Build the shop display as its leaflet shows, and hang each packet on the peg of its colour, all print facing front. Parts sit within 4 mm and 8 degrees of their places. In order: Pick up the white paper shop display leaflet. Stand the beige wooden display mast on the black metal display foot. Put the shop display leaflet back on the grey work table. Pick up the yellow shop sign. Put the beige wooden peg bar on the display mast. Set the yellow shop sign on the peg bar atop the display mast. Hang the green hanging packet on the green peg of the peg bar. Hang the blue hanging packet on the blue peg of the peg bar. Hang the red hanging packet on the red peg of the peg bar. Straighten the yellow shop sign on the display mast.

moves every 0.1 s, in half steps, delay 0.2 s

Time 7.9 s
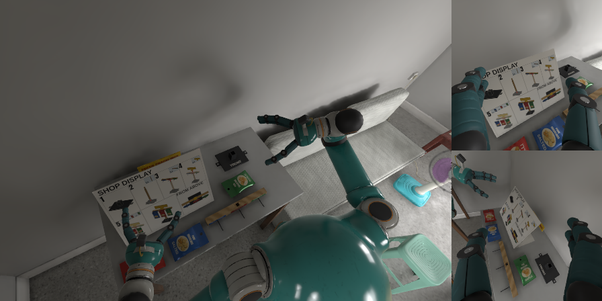C554 R543621350411545501489477597126t500425646i512574647m488574647e627653383 L458653298492529595599514504126t500575645i512426647m488426647e472708223

hold
R502494499 L500494500
R502478496e513472497 L500480497e502482493
R501460494503500500500e524448492 L500462497503500500500e507464492
R502446496e526438488 L502448496e504454492
R502442496501500502500e523436484 L502444496501500502500e497446492
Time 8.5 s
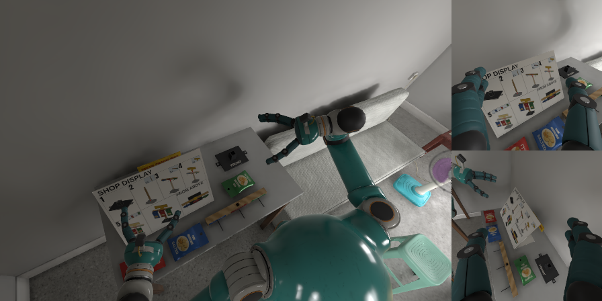C554 R543617349411545501490476597126t500425646i512574647m488574647e628650383 L458650298492529595599514505126t500575645i512426647m488426647e472706223

R500446497501500502500e523442484 L500448497e497448492
R500456497e522450483 L500454500e501454494
R502458499e522452480 L500456500e502456493
R501460502e524456476 L500460500e504458492
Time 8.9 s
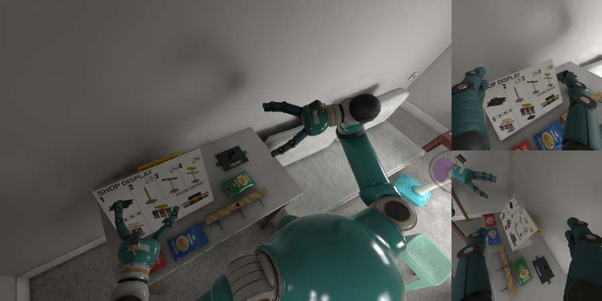C554 R543605348410544502490474596126t500425646i512574647m488574647e633636380 L459638297492527596599514505126t500575645i512426647m488426647e472695221

R498474507499500498500e528466474 L500472503e507464489
R496492511496500498500e526482475 L499488506497500500500e511474489
R497506512e516500488 L498502507496500498500e507486489
R498508507
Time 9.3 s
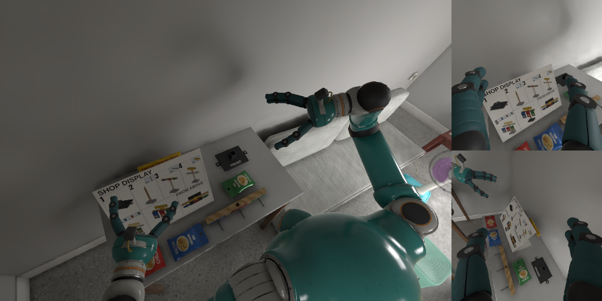C554 R543597349411545502489475596126t500425646i512574647m488574647e638627375 L459630298492528596599514504126t500575645i512426647m488426647e473685219

hold
hold
hold
E498495
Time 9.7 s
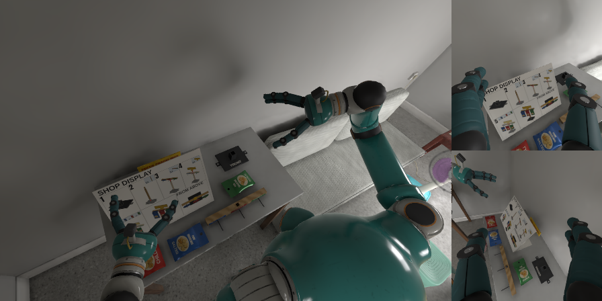C554 R542598350411545501489477597126t500425646i512574647m488574647e640627373 L458631299492529595599514504126t500575645i512426647m488426647e474684218

E489478
E478459
E474452
E481464
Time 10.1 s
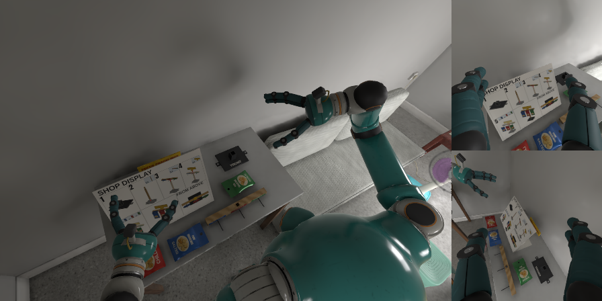C554 R543598350411545501489476597126t500425646i512574647m488574647e640627373 L458631298492529595599514504126t500575645i512426647m488426647e473684218

hold
L500500500
hold
hold
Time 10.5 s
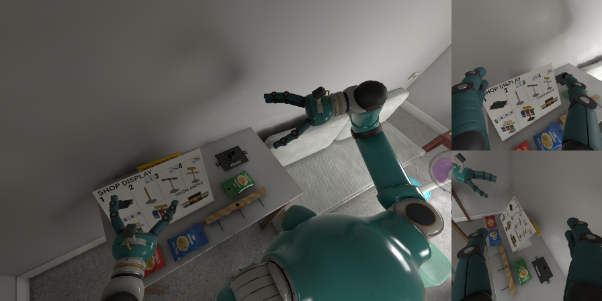C554 R543598350411545501489476597126t500425646i512574647m488574647e640627373 L458631298492529595599514504126t500575645i512426647m488426647e473684218

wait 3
B502503503
B505509508
B507517513
B510523518
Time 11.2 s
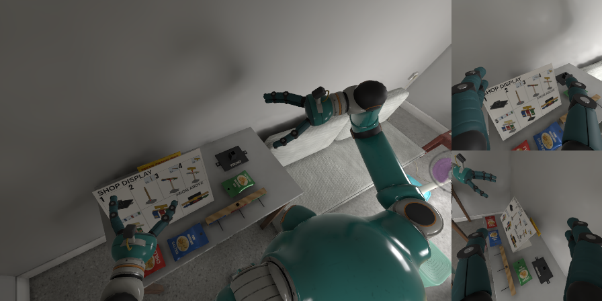C554 R542598350411545501489476597126t500425646i512574647m488574647e639627373 L458630298491529595599514505126t500575645i512426647m488426647e473684218

B513527522
B514531525
B515533527
R499500498 B516534528
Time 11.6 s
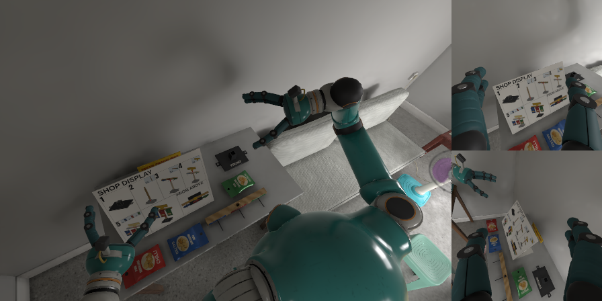C554 R525598348411545496483476596126t500425646i512574647m488574647e624627377 L444631291486529595598514511126t500575645i512426647m488426647e466684213

B515534527
B514532526
B513528523
B511523520
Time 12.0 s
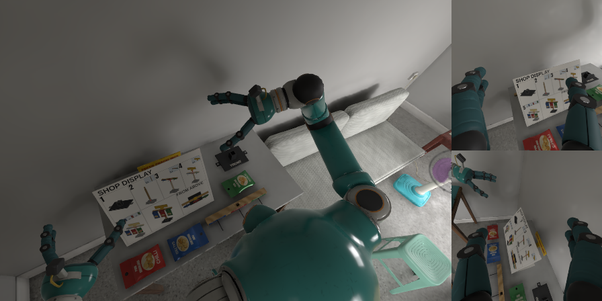C554 R501598344412545488475476594126t500425646i512574647m488574647e598627381 L426631281478529593597514519126t500575645i512426647m488426647e454684205

B508518515
B506512510
B503506504
hold
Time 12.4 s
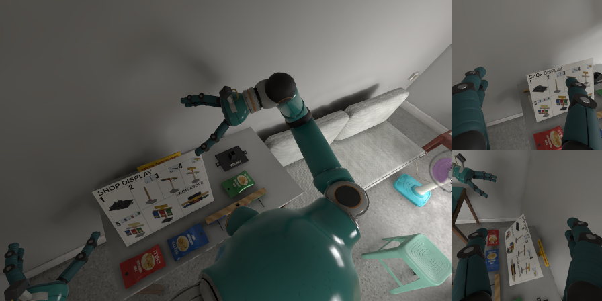C554 R487598341412545484470476593126t500425646i512574647m488574647e579627383 L415631274473529592596514524126t500575645i512426647m488426647e446684198

hold
hold
hold
hold
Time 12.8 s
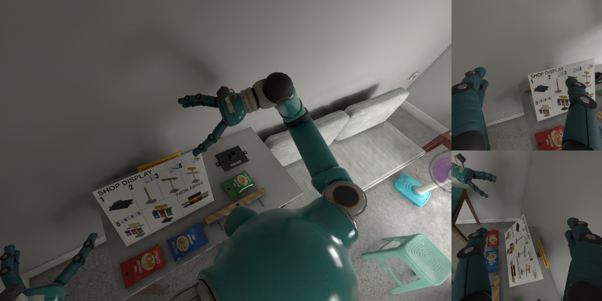C554 R486598340412545483470476592126t500425646i512574647m488574647e577627383 L414631272472529592596514524126t500575645i512426647m488426647e445684197

hold
hold
R492520505495498496500t500502500i500498500m500498500
R479542511487494491500t500511500i500489500m500489500
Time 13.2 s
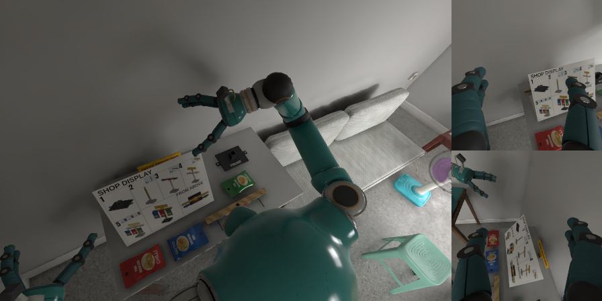C554 R486598340412545483470476592126t500425646i512574647m488574647e577627383 L414631272472529592596514525126t500575645i512426647m488426647e445684197

R464564518482490486500t500512500i500488500m500488500
R456576520478490483500t500510499i500489499m500489499
R453582520477490482500t500507499i500490499m500490499
R453582520476492480500t500506500i500489500m500489500
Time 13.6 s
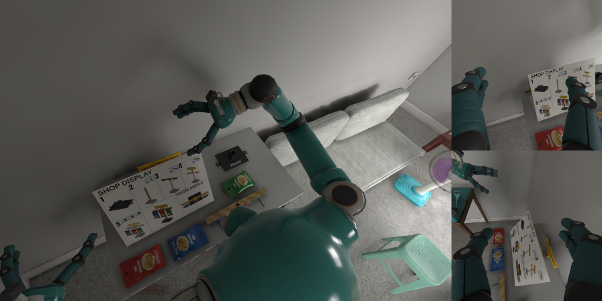C554 R480609343417550473463489592109t500436646i512562647m488562647e575633383 L414631272472529592596514525126t500575645i512426647m488426647e445684197

R450582522476492480500t500506500i500488500m500488500
R449582525476492480500t500506500i500488500m500488500
R451578531477492482500t500508500i500488500m500488500
R450578533477492482500t500508500i500488500m500488500
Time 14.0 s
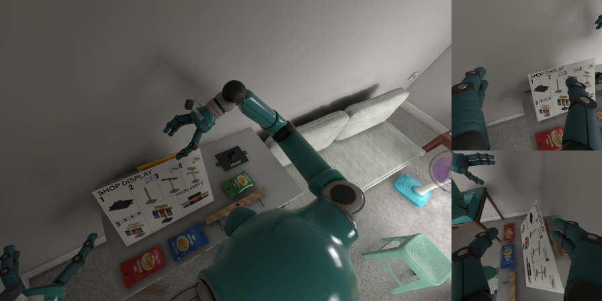C554 R470627347428555458457512590088t500444646i512549647m488549647e569643380 L414631272472529592596514525126t500575645i512426647m488426647e445684197

R450578536476494480500t500509500i500489500m500489500
R451578535477494479500t500509500i500495500m500495500
R454580529478492480500t500509500i500496500m500496500
R458582517478492483500t500510500
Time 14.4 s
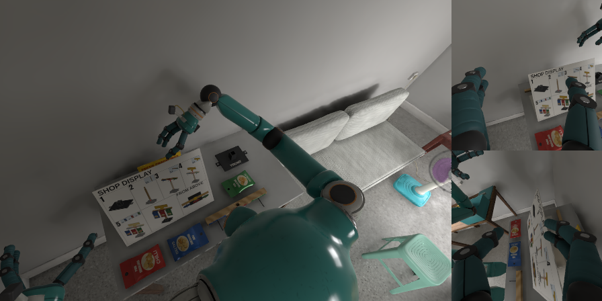C554 R459644354439556443456535582064t500454646i512535647m488535647e560649375 L414631272472529592596514525126t500575645i512426647m488426647e445684197

R471568502485496488500t500503500i500496500m500496500
R481544493t500512498i500488498m500488498
R492520495500500500500t500502500i500498500m500498500
R499506498t500502500i500503500m500503500
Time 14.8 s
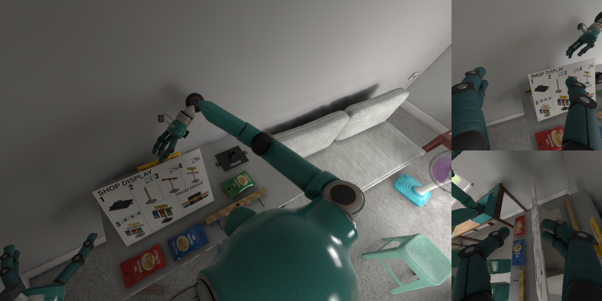C554 R452658357448553433456550574053t500463646i512533647m488533647e549649368 L414631272472529592596514525126t500575645i512426647m488426647e445684197

R500500500i500506501m500506501
hold
hold
hold
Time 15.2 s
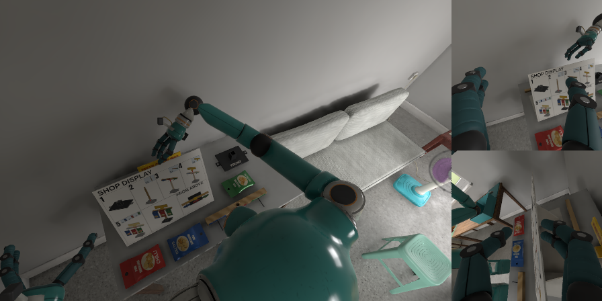C554 R451661356448553433456550574048t500467645i512532647m488532647e548650367 L414631272472529592596514525126t500575645i512426647m488426647e445684197

R494514494t500508500i500491500m500491500
R486530485499502498500t500503500i500497500m500497500
R479548478t500513497i500490498m500490498
R475556475t500505500i500495500m500495500
R480546479
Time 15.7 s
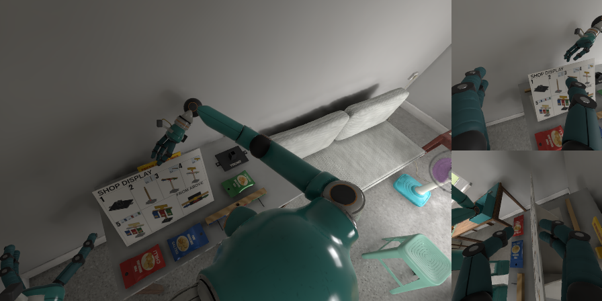C554 R450663355448553433456550574041t500470645i512528647m488528647e547652366 L414631272472529592596514525126t500575645i512426647m488426647e445684197

R487532487t500500501i500499500m500499500
R491526489t500514496i500489497m500489497
R492524491t500502500i500498500m500498500
R496514493t500506498i500494499m500494499
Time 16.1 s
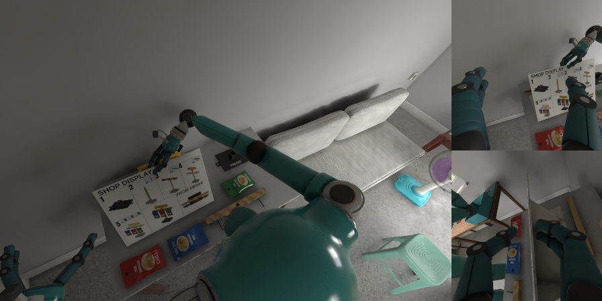C554 R445674350448553433457551574029t500476645i512523646m488523646e544656362 L414631272472529592596514525126t500575645i512426647m488426647e445684197

Rt500494502i500504501m500504501
R500500500i500503501m500503501
Rt500500502i500498501m500498501
Ri500497501m500497501
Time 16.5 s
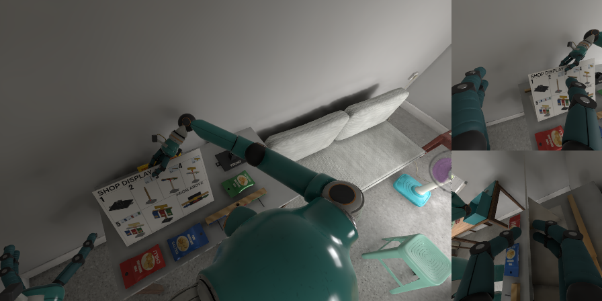C554 R444677349448553433457551574018t500482644i512517645m488517645e544657361 L414631272472529592596514525126t500575645i512426647m488426647e445684197

Rt500504500i500496500m500496500
Rt500505500i500495500m500495500
Rt500505500i500495500m500495500
Rt500505500i500495500m500495500
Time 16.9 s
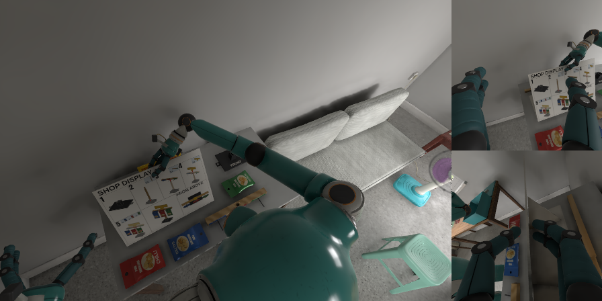C554 R444677349448553433457551574017t500482645i512517647m488517647e544657361 L414631272472529592596514525126t500575645i512426647m488426647e445684197

Rt500505500i500495500m500495500
Rt500505500i500495500m500495500
Rt500505500i500495500m500495500
Rt500505500i500494500m500500499
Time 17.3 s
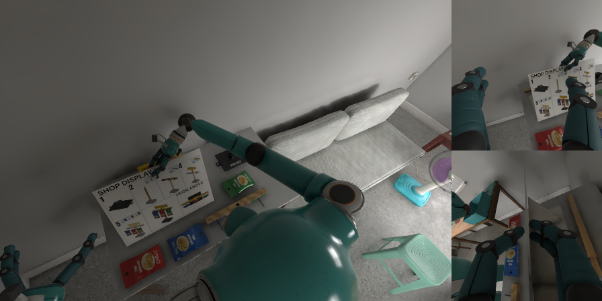C554 R444677349448553433457551574007t500487645i512512647m488512647e544657361 L414631272472529592596514525126t500575645i512426647m488426647e445684197

Rt500505498i500495498m500495498
R499492498t500516491i500487493m500486493
R499484498t500526483i500478487m500478489
R500468500t500527481i500477486m500477487
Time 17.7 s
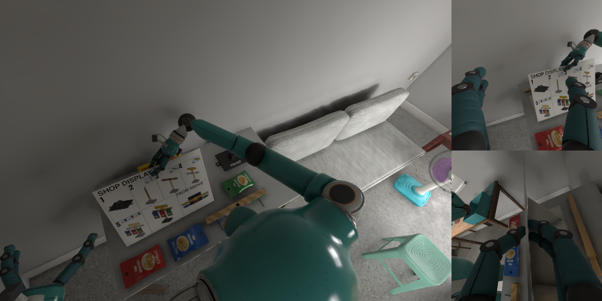C554 R444677349448553433457551574000t500492646i512508647m488509646e544657361 L414631272472529592596514525126t500575645i512426647m488426647e445684197

R501454502t500527482i500477487m500476487
R501442502i500478488
R501440502m500475487
R500450500
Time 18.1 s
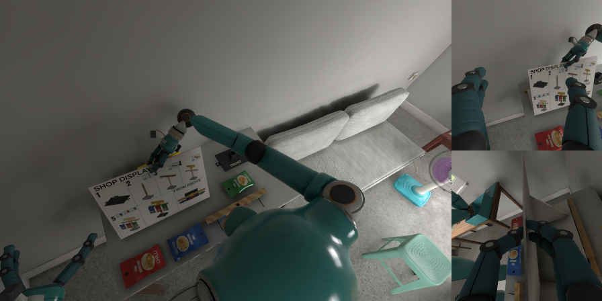C554 R444671349448553434457551575000t500493645i512506646m488508646e544655362 L414631272472529592596514525126t500575645i512426647m488426647e445684197

R500464500
R500480500
hold
hold
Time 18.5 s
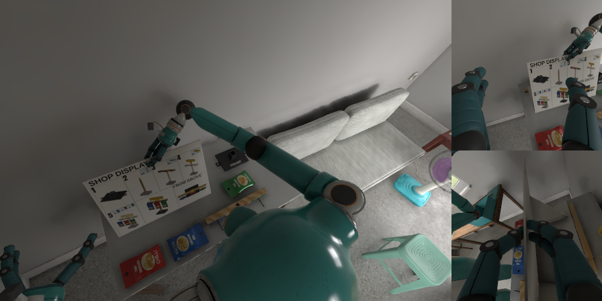C554 R444660349448553434457551575000t500494645i512506646m488508646e543649363 L414631272472529592596514525126t500575645i512426647m488426647e445684197

hold
R524494508e525508517 L499508510492504503500t500492500i500509500m500509500
R550488516e549518533 L498516520484510505500t500488500i500512500m500512500
R578484527e568528540 L499526532478514507500t500489500i500511500m500511500
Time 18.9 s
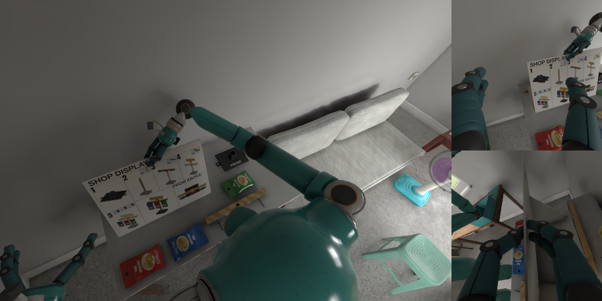C554 R444659349448553433457551575000t500494645i512506646m488508646e542649363 L414631273473530592596514524126t500575646i512426647m488426647e445684197

R595484531497500499500e579530540 L498534542473518510500t500491500i500511500m500511500
R603486532 L495538545471518511500t500493500i500511500m500511500
R605490531 L496540547471518511500t500494500i500511500m500511500
R605498531 L496544550470518512500t500494500i500511500m500511500
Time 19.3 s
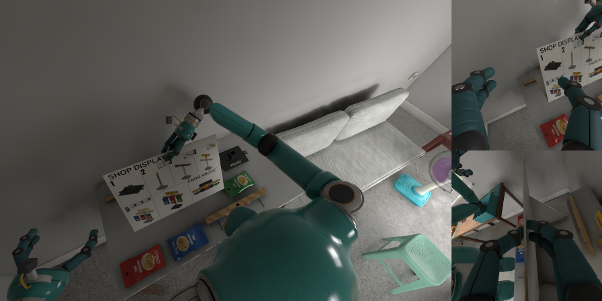C554 R462656355447553434457551575000t500494645i512506646m488508646e556654372 L413637280481544588597523509101t500560646i512442647m488442647e441679197

R604502534 L495546553469518510500t500494500i500511500m500511500
R604506534 L494548555470518509500t500493500i500511500m500511500
R603510532 L497550559471518511500t500492500i500511500m500511500
R602516531 L496554561470518512500t500491500i500505500m500505500
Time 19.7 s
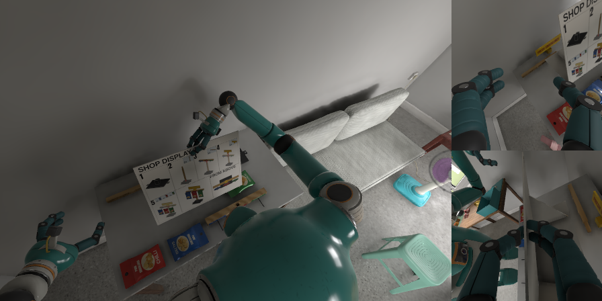C554 R482656361447553434457551575000t500494645i512506646m488508646e576660377 L412647290488560579595530492083t500554646i512454647m488454647e433670198

R603520532 L495556564470518512500t500491500i500504500m500504500
R601526533 L497556568470516512500t500491500
R595530531 L499558569471516511500t500500499i500504499m500504499
R576526523 L499556567474516511500t500489498i500511498m500511498
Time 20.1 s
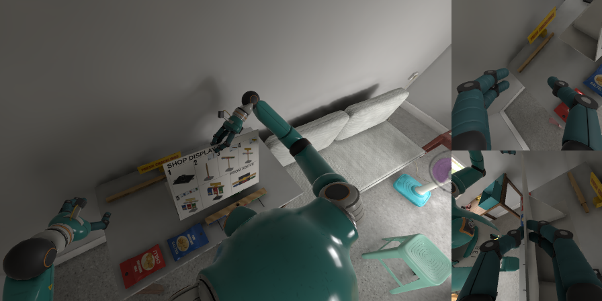C554 R508660368447553434457551575000t500494645i512506646m488508646e595665378 L412660305493578563589533469062t500542646i512463647m488463647e424657204

R556520517 L500554564474516511500t500496500i500502500m500502500e465458576
R531510509 L498554565474514511500t500497500i500497500m500497500e472498598
R512504504 L499556569473514510500i500495501m500495501e478526613
L503556573471516511500e486530622
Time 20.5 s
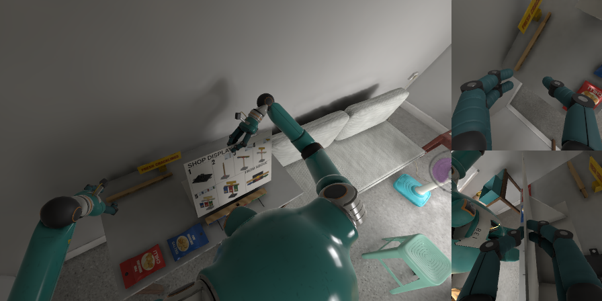C554 R523666373447553433457551574000t500494645i512506646m488508646e609668375 L411673319492589546581532452049t500535645i512469646m488469646e415644218

L506562574470516512500
L506556574469516515500
R500498500500500500500 L506556570469514515500
L505556568471514514500
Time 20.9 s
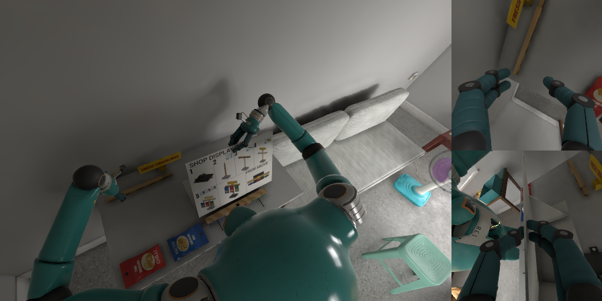C554 R523666373448553433457551574000t500494645i512506646m488508646e610668375 L411686334488596526572526436054t500536645i512465647m488465647e412650244

L505554565470514512500
L506552558468514513500
L506552551469514515500
L503554543469514515500
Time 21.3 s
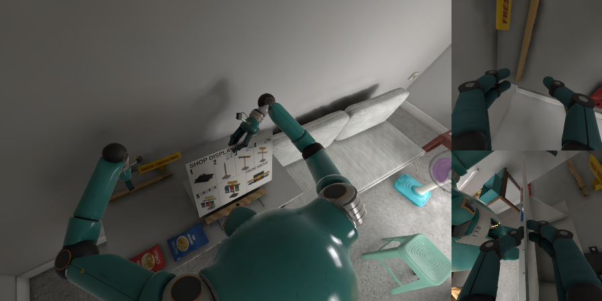C554 R523666373448553433457551574000t500494645i512506646m488508646e610668375 L412697347482598507564517425054t500536645i512465647m488465647e417653269

L502556534469512515500
L499550522477510512500
L495544508488506507500
L496530500495502503500
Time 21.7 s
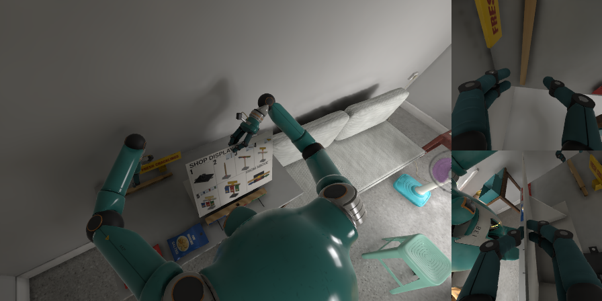C554 R523666373448553433457551574000t500494645i512506646m488508646e610668375 L413710356471594483554502416054t500536645i512465647m488465647e428654290

hold
hold
L500502500t500499500i500501500m500501500
L499516498t500495500i500505500m500505500
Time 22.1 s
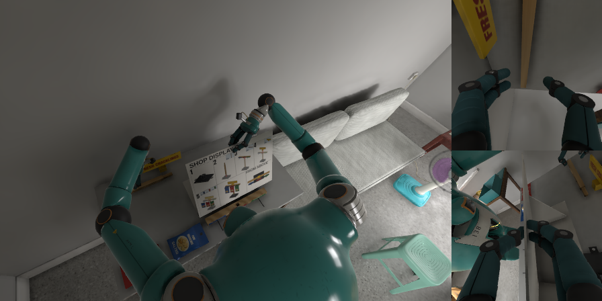C554 R523666373448553433457551574000t500494645i512506646m488508646e610668375 L412715357468593480552500415054t500536645i512465647m488465647e431655294

L496532498501502502500
L496548498t500495500i500505500m500505500e507528493
L495558496503504501500t500495500i500505500m500505500e510532494
L493558497i500503499m500503499e510528494
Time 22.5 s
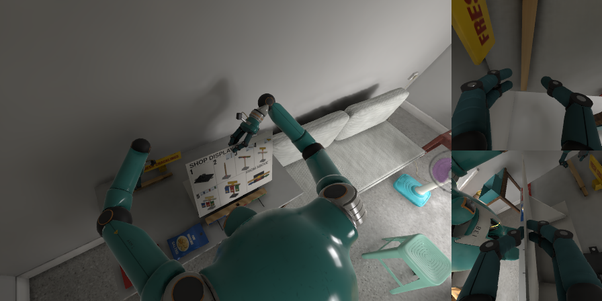C554 R523666373448553433457551574000t500494645i512506646m488508646e610668375 L412718357467593481552500414047t500533645i512468647m488468647e432657294

L493548497502502503500t500487496i500511497m500511497
Ri500479489 L496540498t500495499i500504499m500504499
L497528499t500489497i500509498m500509498
L496524498t500506502i500496502m500496502
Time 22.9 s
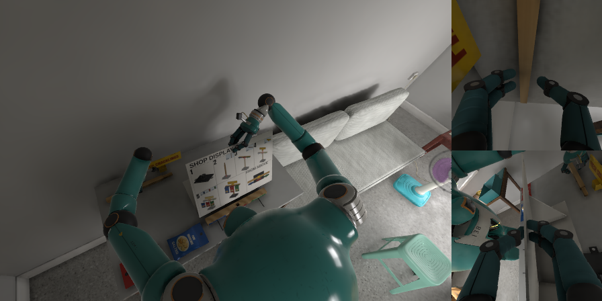C554 R523666373448553433457551574000t500494645i512506646m488508646e610668375 L410732356466592482550502413029t500523644i512477645m488477645e434663293

L495524496
hold
L498510497i500494502m500498500
Lt500491500i500505502m500509500
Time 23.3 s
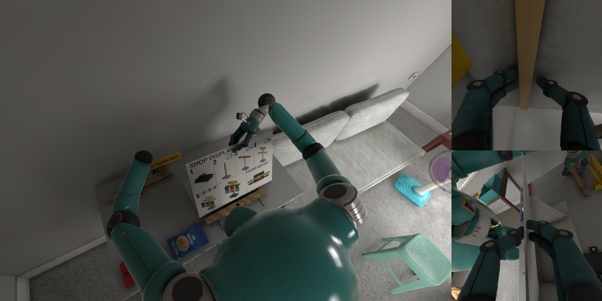C554 R523666373448553433457551574000t500494645i512506646m488508646e610668375 L410735356466592483550503413030t500524645i512479645m488476646e435665293

Lt500488500i500508502m500512500
Lt500489500m500511500
Lt500493498i500505500m500506498
L500512493t500484492i500513495m500513494
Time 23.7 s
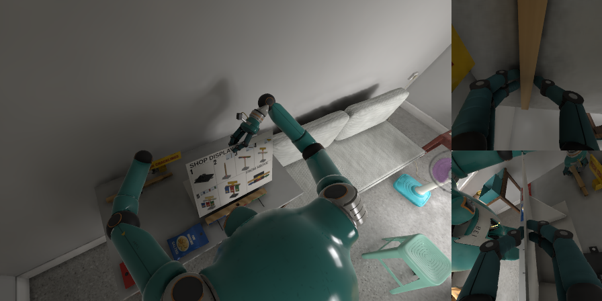C554 R524666373448553433457551574000t500494645i512506646m488508646e610668375 L409735356465592484550504413019t500518645i512482646m488483647e435665293

Lt500475486i500521491m500521490
L500508493t500474485i500523490m500522489
R500496500 L503500493t500474486i500523491m500523490
L501486494
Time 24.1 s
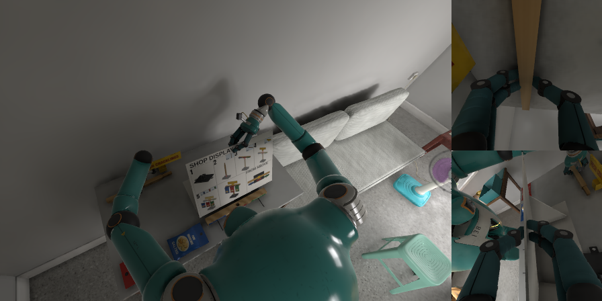C554 R523666373448553433457551574000t500494645i512506646m488508646e610669375 L409735356465592484550504413014t500515644i512483645m488484646e435665293

L501466497i500523491
L498446501t500479490i500519493m500519492
L500440500t500483492i500517494m500517493
L501446497t500480490i500519492m500519492
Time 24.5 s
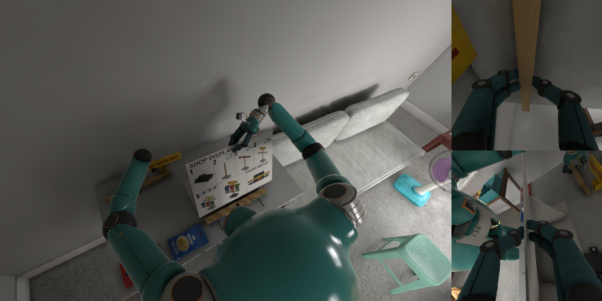C554 R523666373448553433457551574000t500494645i512506646m488508646e610668375 L409731356465592483550503413014t500515644i512484646m488484646e434663292

L502456499t500476488i500521491m500521491
L500472500t500474485i500523489m500523489
hold
hold
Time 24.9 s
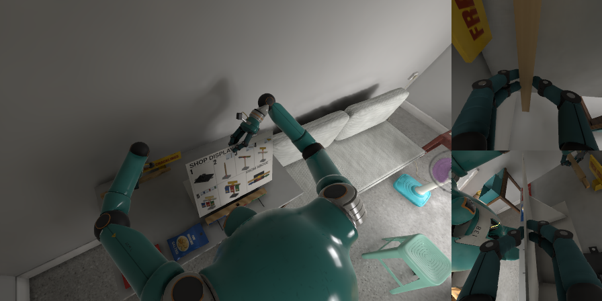C554 R523666373448553433457551574000t500494645i512506646m488508646e610668375 L409720355465592483550503413014t500515644i512484646m488484646e430658291

Lt500474486m500523490
hold
hold
R520500497 L520490509505498492500
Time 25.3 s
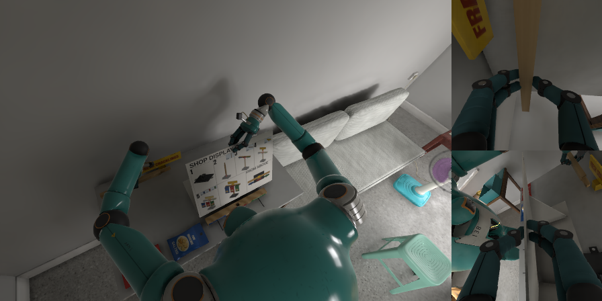C554 R523666373448553433457551574000t500494645i512506646m488508646e610668375 L409719355466592483550502413014t500515644i512484646m488484646e430657291

R541500493 L544478517510496482500e502502499
R563498491 L566464527516494476500e503502501
R578498489 L582458533517492471500e502500503
R585500489 L589456536519494467500e503502505
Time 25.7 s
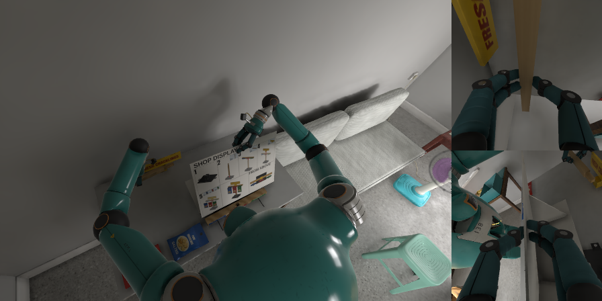C554 R529666372447553433457551574000t500494645i512506646m488508646e614669374 L416716358474596487552502415014t500515644i512484646m488484646e430657291

R581500490 L587456538520496468500
R566496492 L587452538522496467500
R550500493 L587456538521498466500
R526500496 L587458538522500467500
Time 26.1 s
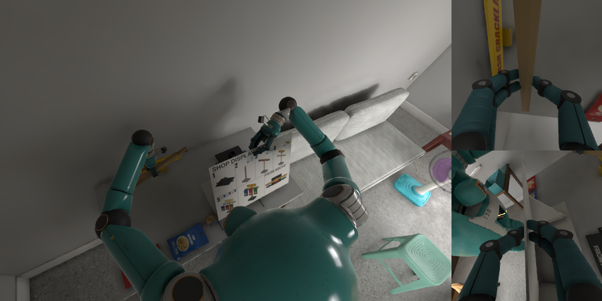C554 R547666370447553434457551575000t500494645i512506646m488508646e629669368 L436706367497600501556503417014t500515644i512484646m488484646e431658292

L589456541522500467500e516518511
R500498500 L589458541520500468500e523520514
L591462540520502468500e524520516
Ri500480490m500474486 L591464540521502470500e526520515
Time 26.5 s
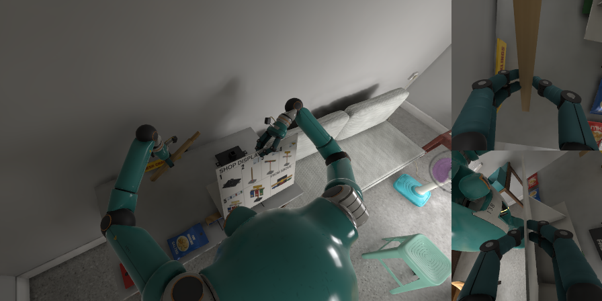C554 R551666369448553433457551574000t500494645i512506646m488508646e634668365 L456696376522596517557502418014t500515644i512484646m488484646e433660294

L593468539520502471500e529522517
R500500500 L594468540520504471500e533522519
L595472542520504471500e536524520
L596476541519502474500e540526520
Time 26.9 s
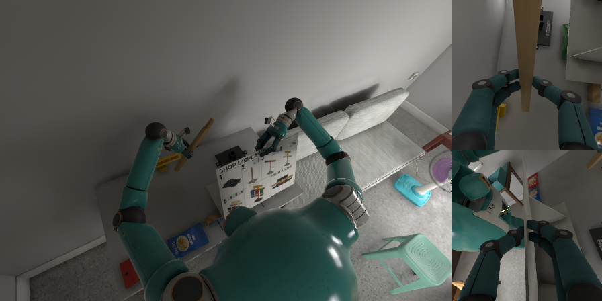C554 R552666369448553433457551574000t500494645i512507646m488508646e634668365 L477688385543585530556502417014t500515644i512484646m488484646e439664297

L596480541519502474500e546526521
L598486540519502474500e549528519
L598492540518502472500e556530517
L599498542520502471500i500524489e561534514
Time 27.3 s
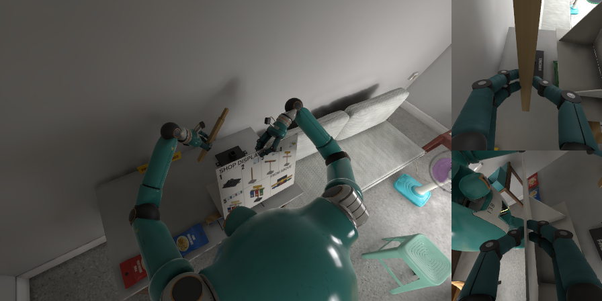C554 R552666369448553433457551574000t500494645i512506646m488508646e634668365 L498683394559570540554502416014t500515644i512484646m488484646e448669302

L598506540521502470500e565536509
L591524535521502470500e567542501
L577536529522502472500e565544495
L547544518516500480500e549538491
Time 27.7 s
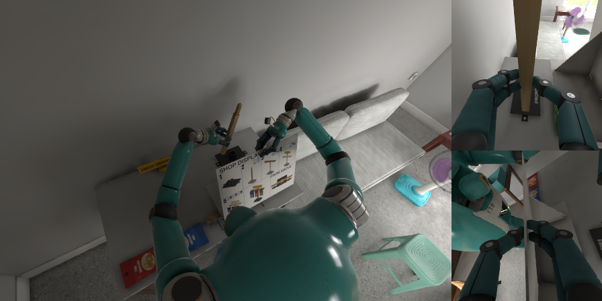C554 R552666369448553433457551574000t500494645i512506646m488508646e634668365 L520683403573549548553502415014t500515644i512484646m488484646e462676306

L519538507508500490500
L503522501502500496500
L499510498
hold
